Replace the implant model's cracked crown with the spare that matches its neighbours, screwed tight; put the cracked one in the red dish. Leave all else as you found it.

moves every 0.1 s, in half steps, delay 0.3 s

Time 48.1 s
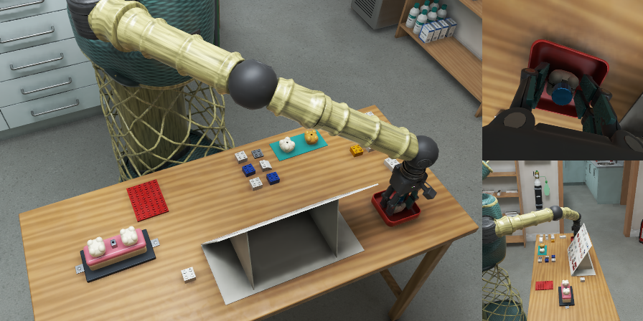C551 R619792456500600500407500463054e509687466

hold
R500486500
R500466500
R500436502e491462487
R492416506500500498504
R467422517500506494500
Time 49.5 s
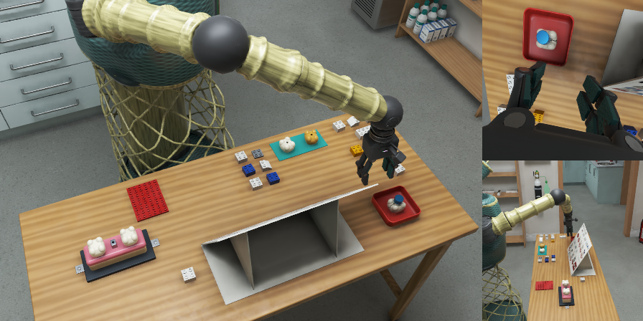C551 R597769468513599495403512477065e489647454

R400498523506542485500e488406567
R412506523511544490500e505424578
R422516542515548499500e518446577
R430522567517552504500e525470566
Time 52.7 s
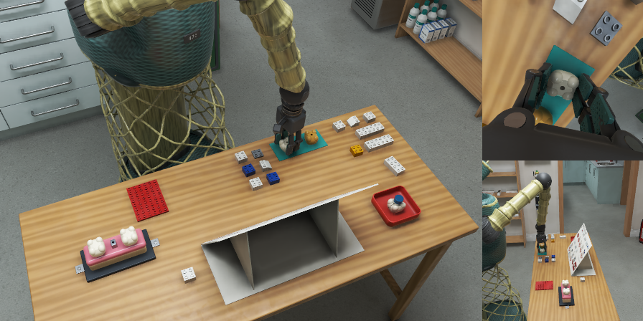C551 R541792515500600500441500581045e501626483

R500484500
R498466500
R491440494
R480422483499502498500e440440475
R456418462497502495500e427426480
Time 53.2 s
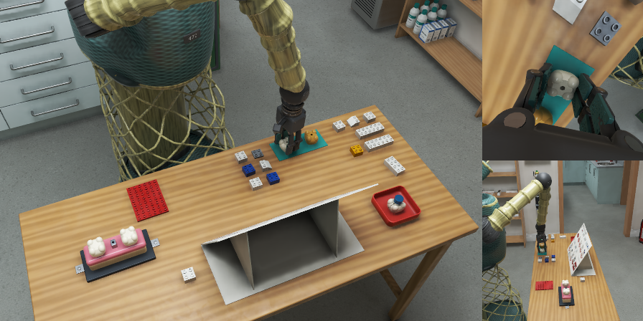C551 R541791515500600500442500581045e500625483

R431428444496504493500e420418490
R418436432496504493500e414420497
R413442429495504495500
R411448426495506495500
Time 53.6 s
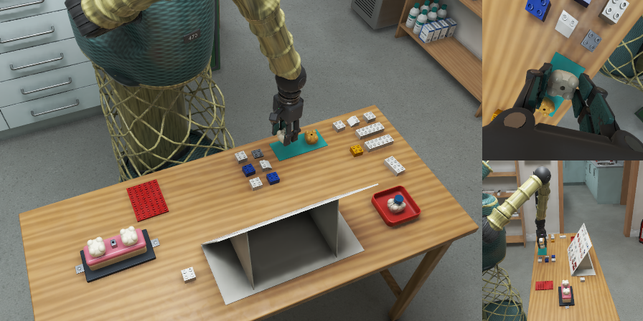C551 R536776511502600499442502582045e488613480

R410452424497506495500
R410456424497504497500e402452478
R408460424497504497500e396460470
R404466421498506500500
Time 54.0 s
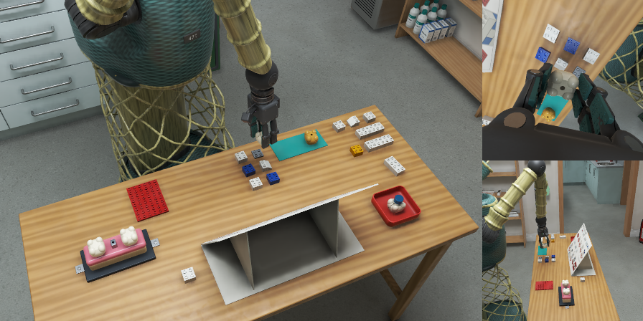C551 R518763495508600495446508583045e470595481

R404472421498506501500
R405480419497506503500e380490452
R402488420499506504500
R401496418500504506500
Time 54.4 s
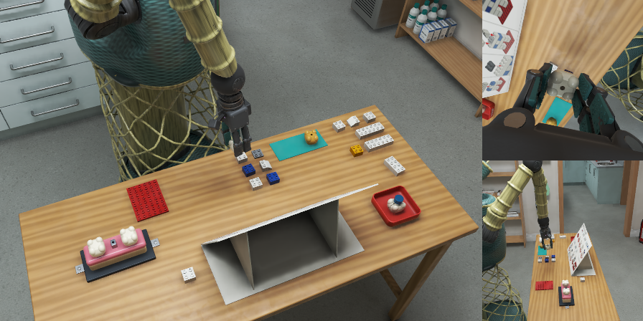C551 R498754479511599494449511585045e446586474

R401502418500504508500e379518449
R401508418500506508500e385522457
R403510418500506506500e392522469
R403512418499506506500e397524476
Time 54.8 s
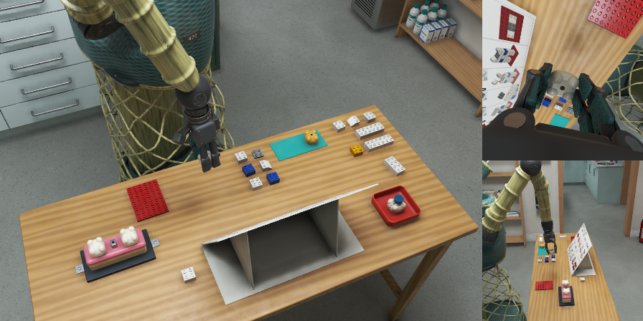C551 R476751462509599494452510587045e419586463

R401514418499506506500
R401518418499506506500
R401518416499506506500e412530489
R401520418499506506500e412534490
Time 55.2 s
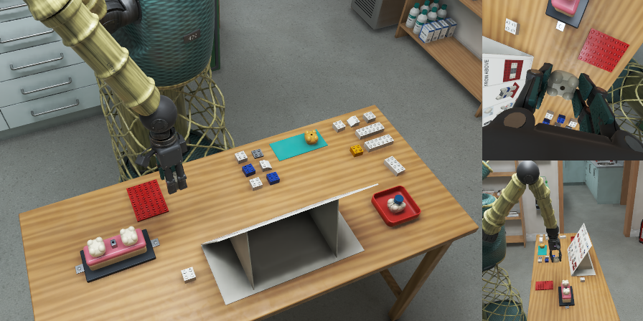C551 R455754445505600494455508589045e392592455

R403522418e421534493
R411530426501504504500e433540489
R427536439505504505500e447546481
R456540462507504504500e469544476
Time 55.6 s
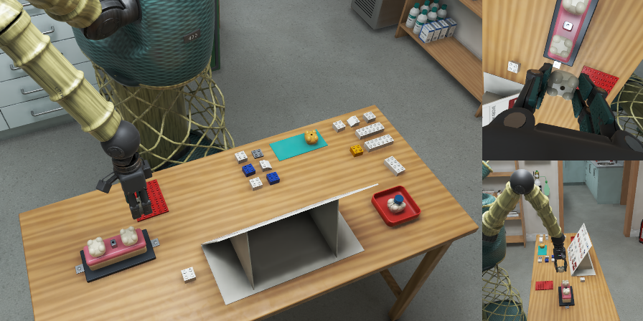C551 R434758427503600494458506591045e371599452

R482534483507502504500e488536474
R495520495
hold
hold
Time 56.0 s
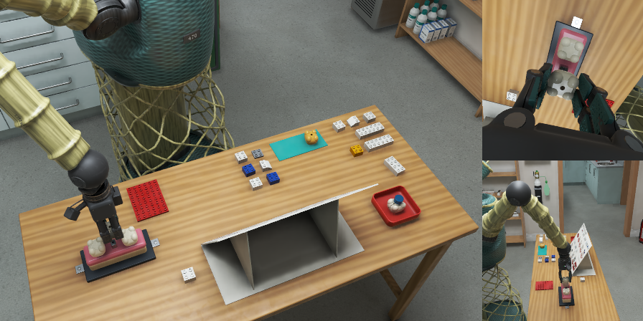C551 R419765415501600498461502592045e357609449

hold
hold
hold
R501500502
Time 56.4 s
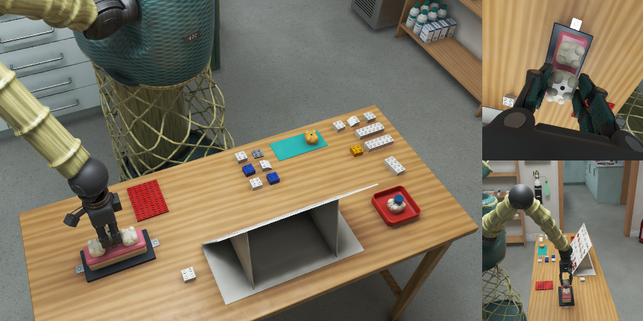C551 R418768414500600500461500592045e358611447

R503500503
hold
hold
hold
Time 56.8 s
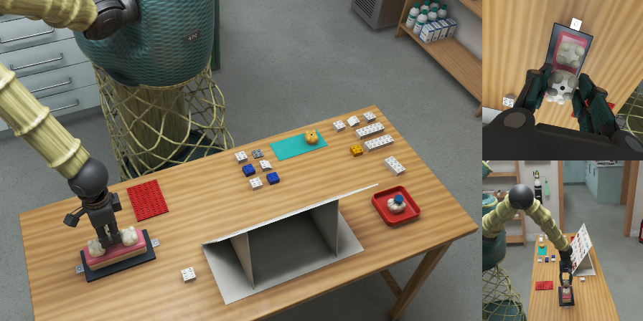C551 R418768414500600500461500592045e358611446

hold
R498502501
R498506501
R500508502
R502510500
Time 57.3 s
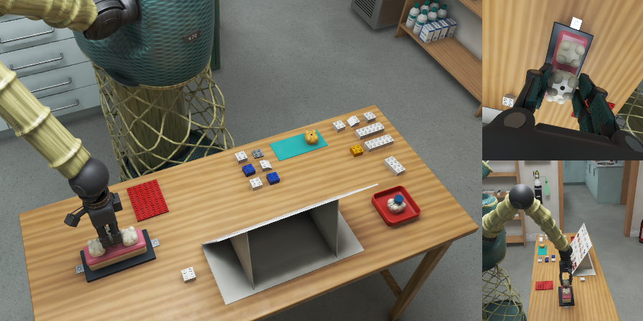C551 R418768414500600500461500592045e358611446

R502510500
R500510500
R500510502
R500510502
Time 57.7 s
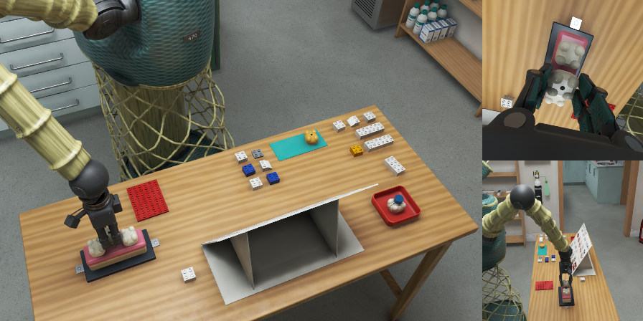C551 R418770415500600500461500592045e359612445

R502508500
R502510500
R500510500
R500510500
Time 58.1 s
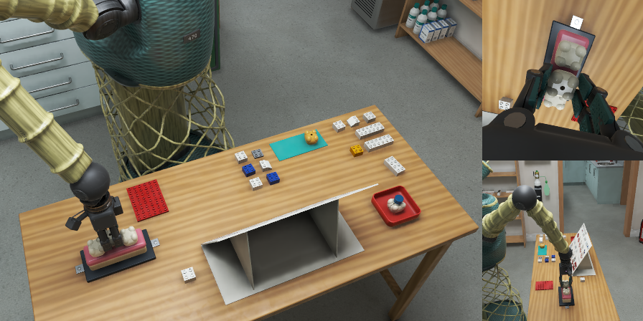C551 R418772415500600500461500592045e361613444

R500510502
R500510502
R502508500e495508495
R502510500e496512493
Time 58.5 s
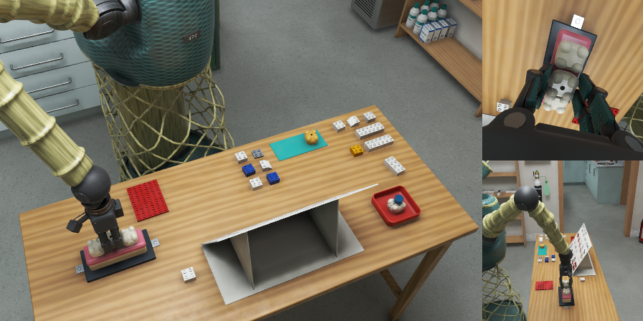C551 R418775414500600500461500592045e362614442

R500510502e501508494
R500510500e506506493
R502508500e508506494
R502498500
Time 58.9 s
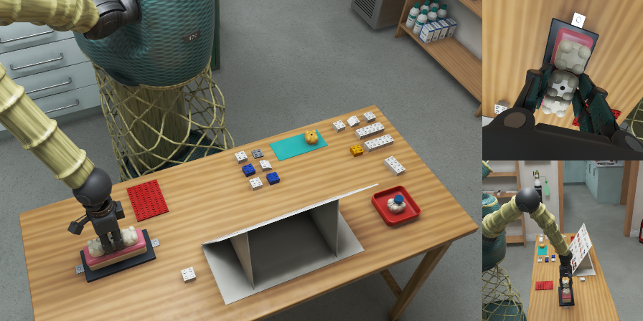C551 R418777415500600500461500592045e362616441

hold
hold
hold
hold
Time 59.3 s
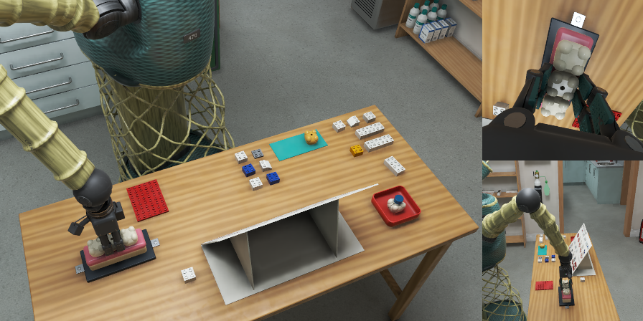C551 R418778415500600500461500592045e363616440

hold
R500500500500500500513
hold
hold
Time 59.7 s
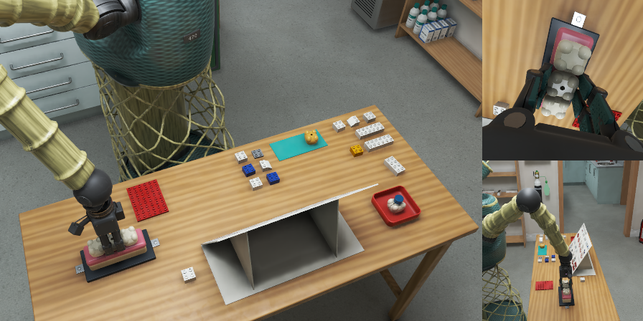C551 R418778415500600500461500592045e363616440

hold
R502490500
R502478500
R501454502
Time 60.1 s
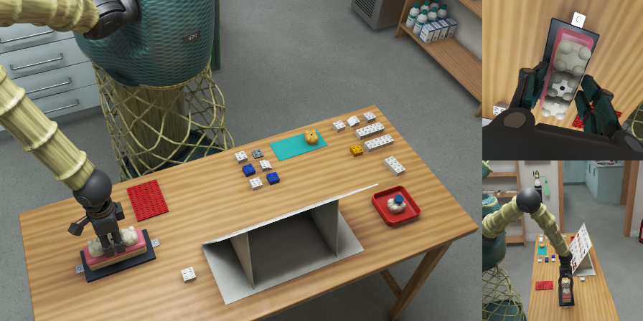C551 R418778415500600500461500592058e363617440

R503430505500498500500e461468542
R528430521498492500500e478464538
R563458546497482497500
R589486563497476497500
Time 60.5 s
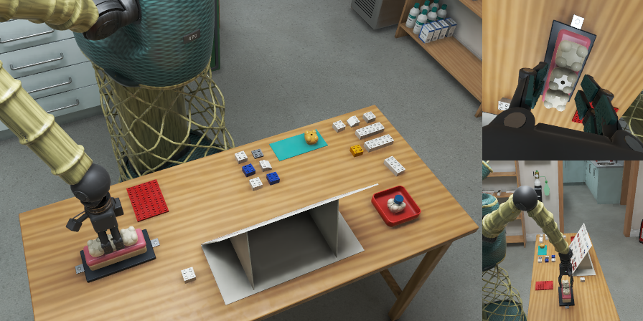C551 R418771414500600500461500592058e361614443

R602498569495474497500e598472487
R604502571495476495500e608476488
R604502571495478495500e613480491
R605502567494480492500e614484495
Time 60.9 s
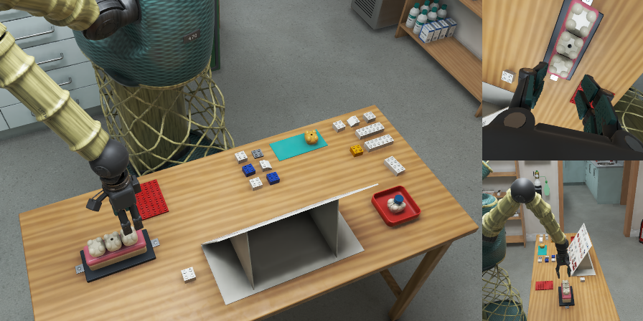C551 R433763424502600497449504586058e365606448

R607502566494482492500e614488497
R607502566496484491500e607494500
R608502564496486491500e597504499
R609504560496488491500e586512494
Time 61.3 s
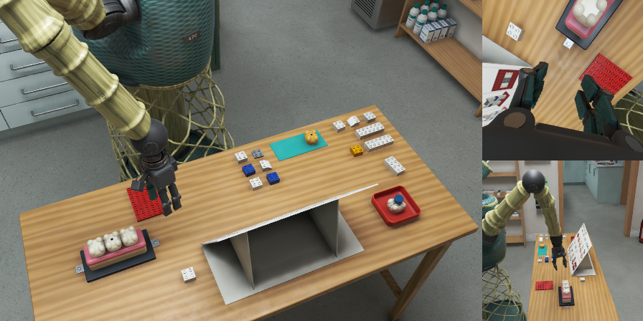C551 R455764439506600492436510576058e391601446

R611504558497490489500e579520491
R614502557497494489500e573526489
R614502555497496487500
R615502551498498485500
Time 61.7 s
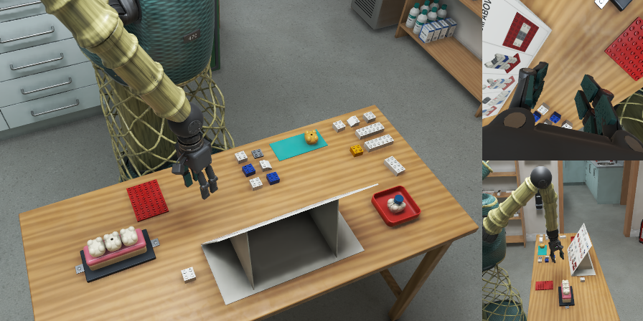C551 R478764452512599490429516569058e414601446

R616502549499500485500
R616502547499504485500
R618502546499506485500
R620502540501504486500
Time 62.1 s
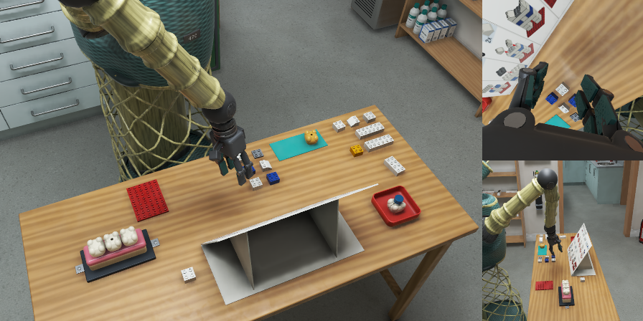C551 R503765464521597488429524567058e430606445

R620502532501502488500
R622502524500502492500e576528517
R625502519501500494500
R628502509502498499500e577524531
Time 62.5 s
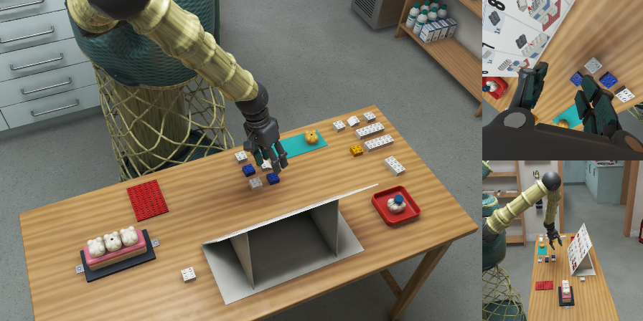C551 R528765473529595487434530569058e447613446

R626500500501494502500e572530526
R626500492501492504497e562546509
R626502484500490506500e551566492
R621504476501488511496e548584483
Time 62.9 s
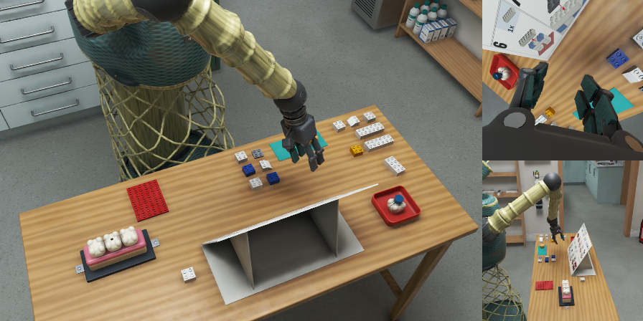C551 R554766476530595488433530568058e465618452

R619502468503488513500e548592483
R621502462502486515500e552598490
R615504459502482517500e561600505
R610504455503480519497e569600521
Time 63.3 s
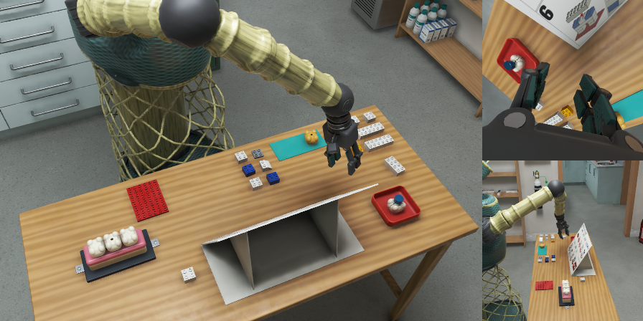C551 R581766473523597491426523563054e477632451

R600504453503482519500e568600531
R590510454504484517500
R571534462503486513500
R554554472502488509500
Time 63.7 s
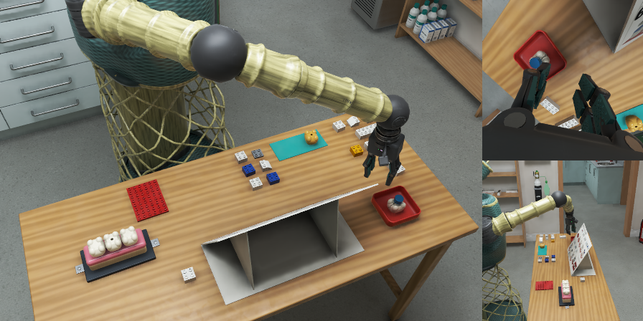C551 R605766464510599497416510553051e490654452

R529552484499494504500
R510538492
R501518496
R498504500498500500500
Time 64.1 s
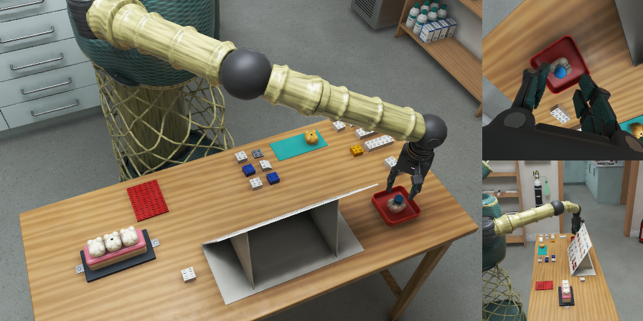C551 R618774457500600502410499544051e504675462

hold
R500500500
R500500500500500500495
R500504500
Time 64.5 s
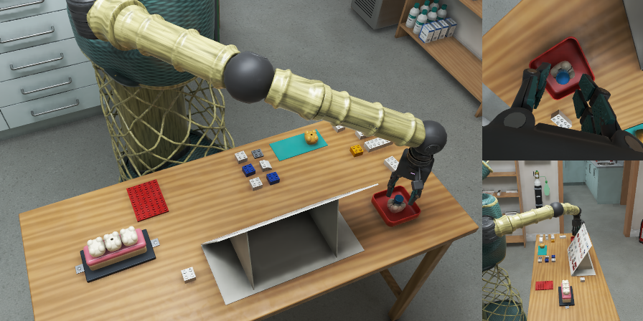C551 R619778456500600500410500544051e506680464

R498510500498500500489
R498522500
R498530500500500500497
R500528500
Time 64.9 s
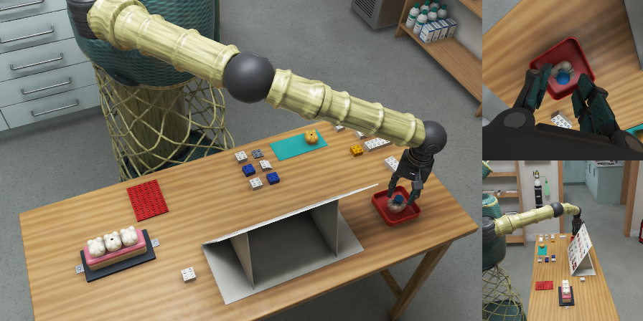C551 R619779456500600500410500544043e506680464

R500520500e499520498
R500508500
hold
R500500500500500500477
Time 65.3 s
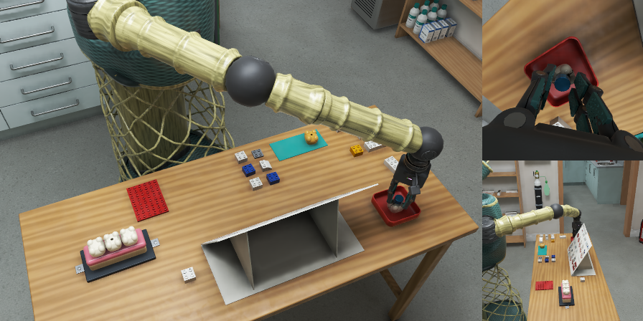C551 R619784456500600500410500544035e507683464

R500500500
R500500500
hold
hold
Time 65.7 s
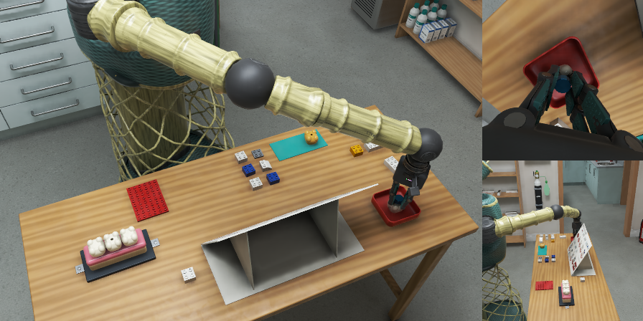C551 R619785456500600500410500544022e507685464

hold
R500486500
R500470500
R498446501500500498500
R493432511
R475436535498498491500
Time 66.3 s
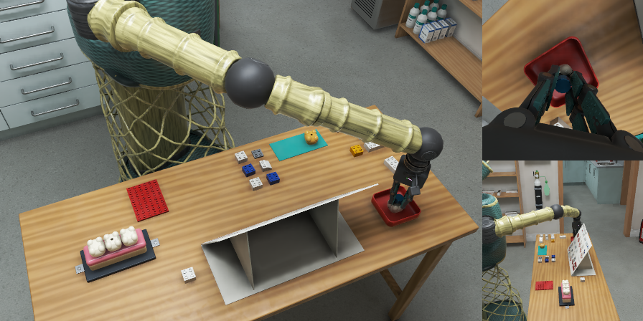C551 R619783456500600500410500544022e507684464

R456452561498498485500e447408456
R437466579499496481500e435406453
R427476587499496479500e440404467
R421482586499496479500e445404480
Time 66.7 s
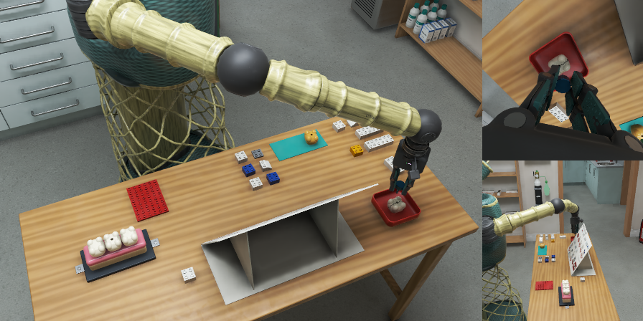C551 R615771461505600498410505544022e503671460

R413484584497494479500e450404494
R405482575495494480500e453400507
R397482567494494482500e458396520
R390482553494492484500e460398529
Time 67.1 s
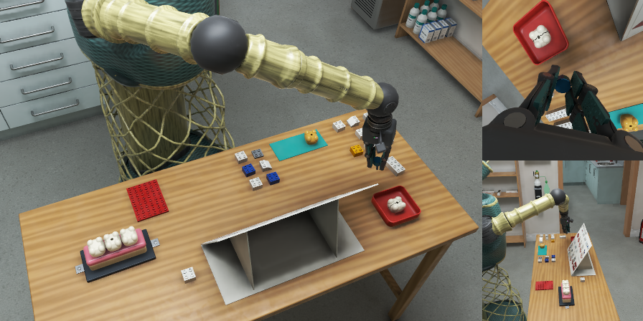C551 R600766479521598496411521541022e490650454

R385486540493492488500e458408529
R381488522492492492500e452428513
R379488505491492494500e439452487
R379490489491492496500e428470468
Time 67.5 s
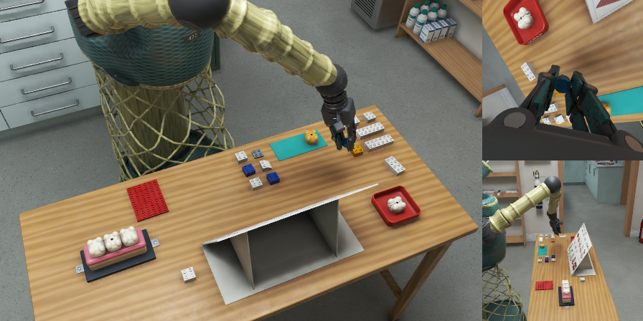C551 R577762492535593492413536534022e481627458

R380494476490494500500e423480460
R385494463489494503500
R388496452490494506500
R391498442490494508500
